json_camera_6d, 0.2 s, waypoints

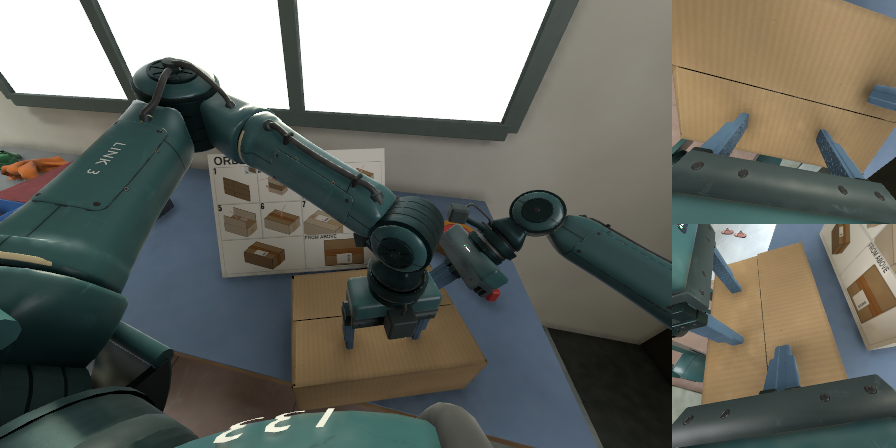R 155 118 438, -67 63 39, -13 -62 78, 0. L 72 172 377, 0 78 63, 99 -9 11, 94. Base. Head 23 39. Camera 492, 0 -78 -63
{"right": {"position": [0.155, 0.118, 0.438], "rotation": [-0.733, -0.466, -0.495, -0.132, -0.617, 0.776], "gripper": 0.000}, "left": {"position": [0.072, 0.172, 0.377], "rotation": [-0.139, -0.620, 0.772, 0.990, -0.087, 0.109], "gripper": 0.094}, "base": [0.000, 0.000, 0.000], "head": [0.398, 0.679]}

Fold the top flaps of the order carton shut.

{"right": {"position": [0.155, 0.120, 0.441], "rotation": [-0.736, -0.464, -0.493, -0.133, -0.616, 0.777], "gripper": 0.000}, "left": {"position": [0.072, 0.177, 0.380], "rotation": [-0.139, -0.617, 0.775, 0.990, -0.085, 0.110], "gripper": 0.095}, "base": [0.000, 0.000, 0.000], "head": [0.395, 0.679]}
